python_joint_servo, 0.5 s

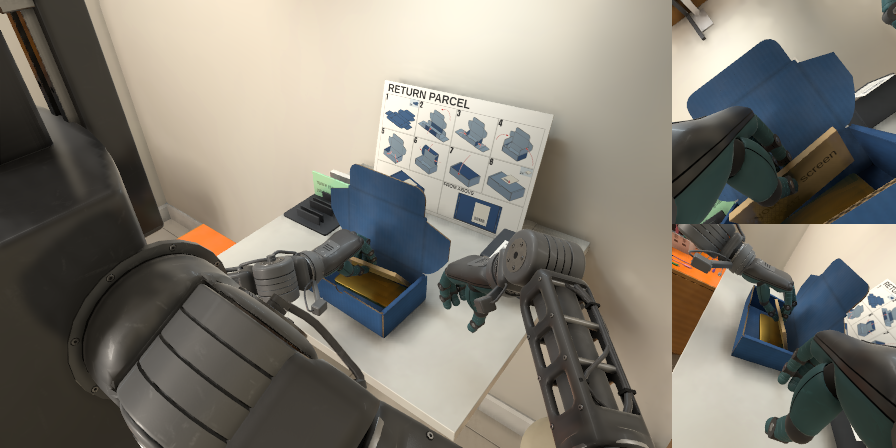R joints 25 56 -34 112 82 -62 -35, 473 -204 938, 3 6 -100, 38 92 6, 41, tips 15 19 124, 21 75 126, 4 75 126, -13 75 122. L joints 4 19 -48 110 -49 -50 67, 515 30 896, 64 -6 -77, -76 7 -64, 3, tips 16 -35 124, 22 -54 126, 4 -52 124, -13 -49 122. Torso joints 392. Base. Camera -43 -448 1525, 58 57 -58, 66 -74 -8
right.servo_j([0.438, 0.978, -0.598, 1.948, 1.428, -1.084, -0.611])
right.gripper.move(0.041)
right.move_thumb(0.015, 0.019, 0.124)
right.move_index(0.021, 0.075, 0.126)
right.move_middle(0.004, 0.075, 0.126)
right.move_ring(-0.013, 0.075, 0.122)
left.servo_j([0.074, 0.329, -0.832, 1.927, -0.858, -0.880, 1.165])
left.gripper.move(0.003)
left.move_thumb(0.016, -0.035, 0.124)
left.move_index(0.022, -0.054, 0.126)
left.move_middle(0.004, -0.052, 0.124)
left.move_ring(-0.013, -0.049, 0.122)
torso.move(0.392)
base.move(0.000, 0.000, 0.000)

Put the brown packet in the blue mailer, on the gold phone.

right.gripper.move(0.042)
right.move_thumb(0.015, 0.018, 0.124)
right.move_middle(0.004, 0.074, 0.126)
left.servo_j([0.063, 0.309, -0.827, 1.898, -0.882, -0.881, 1.186])
left.gripper.move(0.005)
left.move_middle(0.004, -0.053, 0.124)
